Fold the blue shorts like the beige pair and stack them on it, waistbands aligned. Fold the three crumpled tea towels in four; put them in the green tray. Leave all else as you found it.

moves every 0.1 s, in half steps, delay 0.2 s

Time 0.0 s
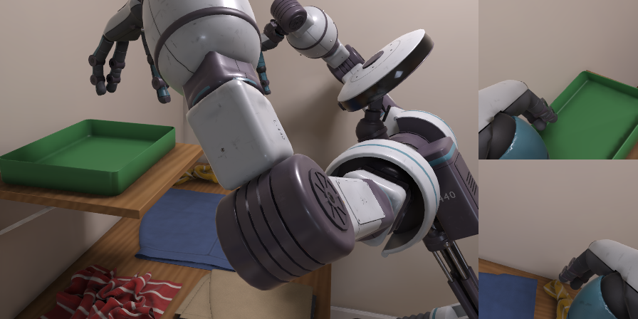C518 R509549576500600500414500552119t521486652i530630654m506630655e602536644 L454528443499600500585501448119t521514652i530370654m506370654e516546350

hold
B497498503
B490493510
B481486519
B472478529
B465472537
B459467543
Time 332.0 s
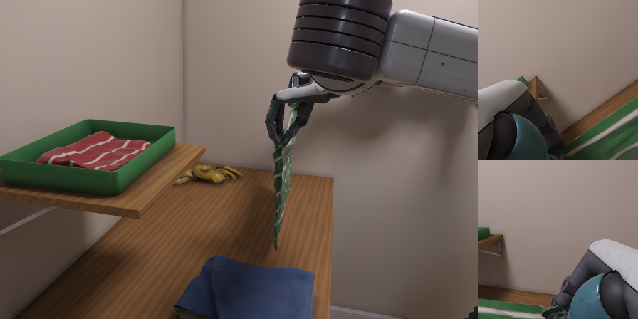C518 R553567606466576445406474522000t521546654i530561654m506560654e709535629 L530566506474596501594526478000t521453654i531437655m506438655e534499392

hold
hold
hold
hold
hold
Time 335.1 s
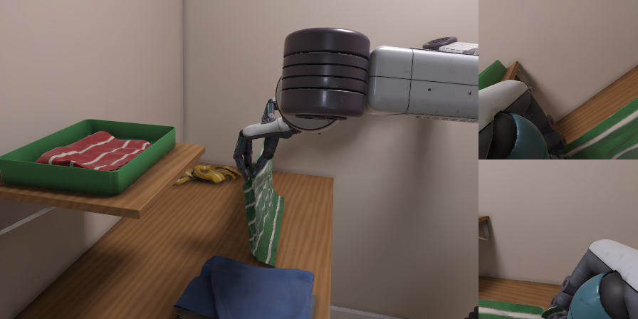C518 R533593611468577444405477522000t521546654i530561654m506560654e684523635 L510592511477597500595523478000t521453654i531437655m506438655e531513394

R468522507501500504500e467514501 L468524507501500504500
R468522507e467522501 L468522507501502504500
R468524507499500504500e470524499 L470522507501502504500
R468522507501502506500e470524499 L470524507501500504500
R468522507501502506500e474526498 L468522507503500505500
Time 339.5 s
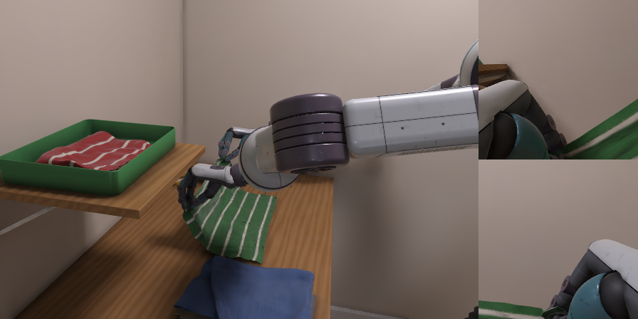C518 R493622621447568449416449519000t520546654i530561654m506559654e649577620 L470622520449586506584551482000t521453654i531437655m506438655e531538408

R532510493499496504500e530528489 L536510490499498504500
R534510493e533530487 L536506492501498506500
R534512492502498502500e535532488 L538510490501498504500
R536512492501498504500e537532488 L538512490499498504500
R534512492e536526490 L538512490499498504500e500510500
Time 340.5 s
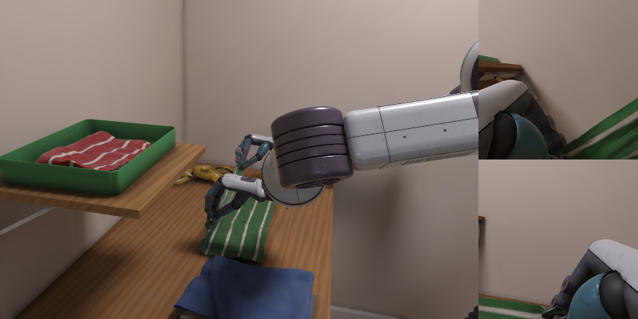C518 R509627617445565448419444516000t520546654i530561654m506559654e666590614 L488626516442581507580558484000t521453654i531437655m506438655e532543406

R529516495 L534516492501500504500
R530522491500498502500 L534520492501500504500e503520505
R530520493499498504500 L534520493e503518509
R529524495 L534522493499500504500e505518509
R527526494501500504500e524526478 L532524491e505522507
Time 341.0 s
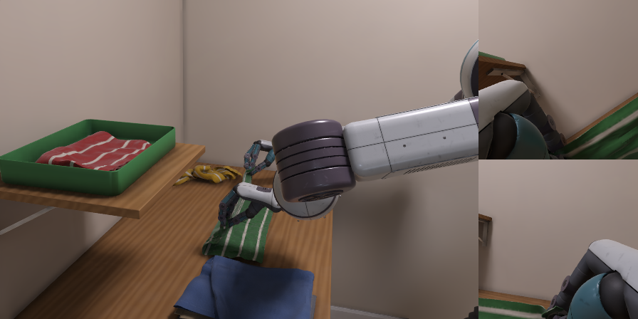C518 R518632615443564448420441515000t520546654i530561654m506559654e674595611 L498631513439579507577561484000t521453654i531437655m506438655e533549406

R527524494e521534469 L532526491499498504500e507524507
R528528492500500502500 L532530493e507528507
R525524494499500504500 L530526493501500504500e507524507
R525528494 L530528493
R525530494502500502500 L530528493502500502500
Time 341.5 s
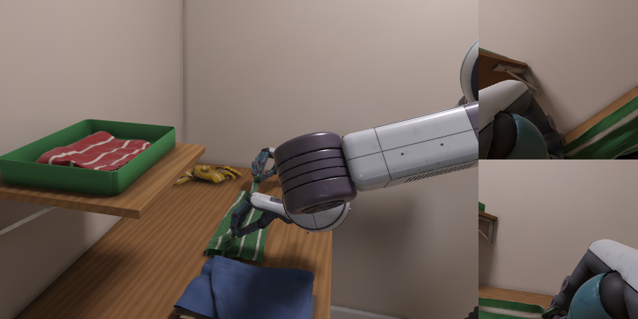C518 R525638613441562449422439515000t520546654i530560654m506559654e680602605 L506638511437577507576564485000t521453654i531437655m506438655e534554408

R523526494501500504500 L527528494500500502500
R523528494 L527532494499500504500e513540496
R521526495500500502500 L523530494e518550487
R517524495 L521528493502500502500e516544489
R517522495502500502500 L517522495502500502500e513528496
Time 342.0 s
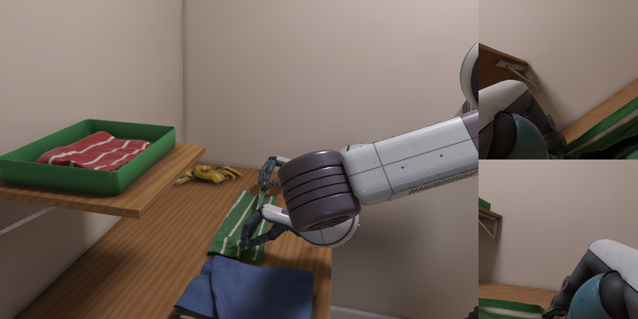C518 R531646612439561449424437515000t520546654i530560654m506559654e685607599 L514646510435575507574566485000t521453654i531437655m506438655e537562409

R514518498 L514520498e511526498
R511516498 L512516500500500502500e513528492
R509516497 L511516498e514530488
R504508499500500502500 L507508497e512522488
L502506498e508514491
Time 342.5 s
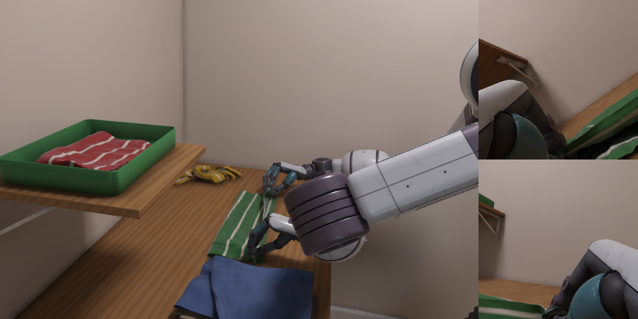C518 R535651611438560449425436515000t520546654i530560654m506559654e687610596 L518651509433574507573567485000t521453654i531437655m506438655e541572407

R502502500 Le503506496
hold
hold
hold
R496494501 L496496499
R489488502498498498500 L492490501
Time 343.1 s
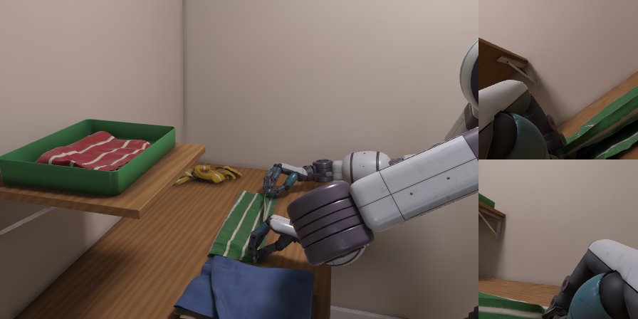C518 R536652611438560449425435515000t520546654i530560654m506559654e687611595 L519652509433574507573567485000t521453654i531437655m506438655e542575405

R483480503 L485482504500500498500
R479476505498498498500 L481478505
R473472506498498498500 L475470506500500498500e489474496
R468466509497498495500 L470466509501500496500e487468496
R462464510497498495500 L466464510501500496500e487468494
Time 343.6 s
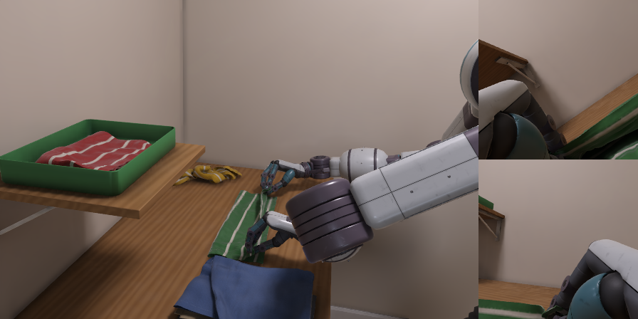C518 R532648611439560448424436515000t520546654i530560654m506559654e685609598 L516649509434575507573566485000t521453654i531437655m506438655e541573404

R460466509497498495500 L464466508501500496500e489472494
R458468509499500496500 L462466510499500496500e489470494
R456464511499502496500 L460464509499500496500e489468494
R456466509499500496500 L460464509499500496500e489468494
R454468510501500496500 L458466507499500496500e489470492
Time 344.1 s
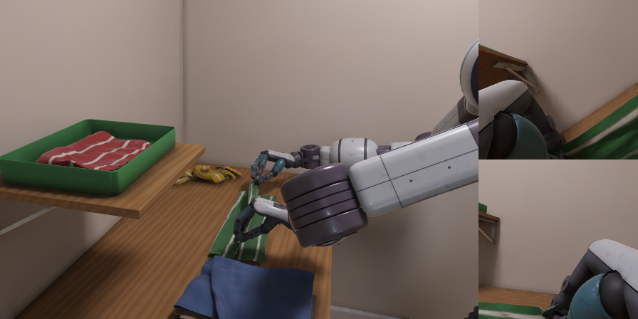C518 R523639614443561446422440515000t520546654i530560654m506559654e677603604 L507640512437577507576564485000t521453654i531437655m506438655e538565403

R451470512501500496500 L456466509501500496500e491470494
R451478512499500496500 L456470509501500496500e492474497
R452486510499500496500 L456476511499500496500e492478499
R452492510501502494500 L456482511499502494500e494480501
R449496512501502494500 L456488511e495482503
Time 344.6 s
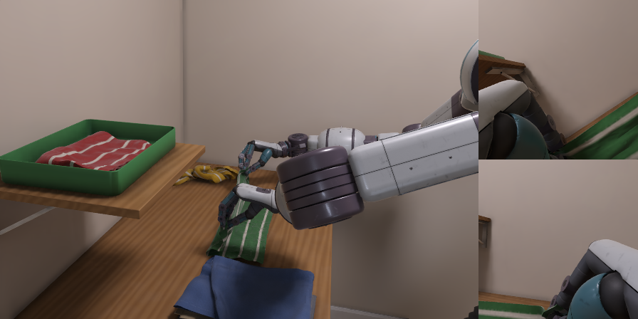C518 R510632616445563445419443515000t520546654i530561654m506559654e665598608 L496631514439579507578561485000t521453654i531437655m506438655e536557402

R447496511499500496500 L453488512501500496500e495484505
R449502512499500496500 L451492512499500496500e494488509
R449502512501502496500 L449494512499500496500e495488507
R447500511501502496500 L452492510501500496500e497486508
R452502510501500496500 L454494510501500496500e498490510
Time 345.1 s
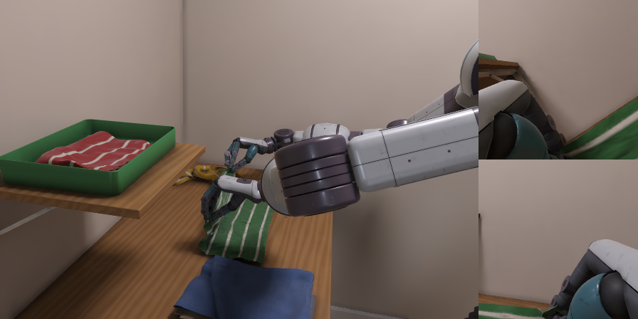C518 R497631619448565444417447516000t520546654i530561654m506559654e650595608 L484628517443582506581557484000t521453654i531437655m506438655e534553403

R458502509501500496500 L458496509501500496500e498492510
R464504508 L466498508499500496500
R472506508500502498500 L475498506
R481502505500502498500 L483498505
L491500503
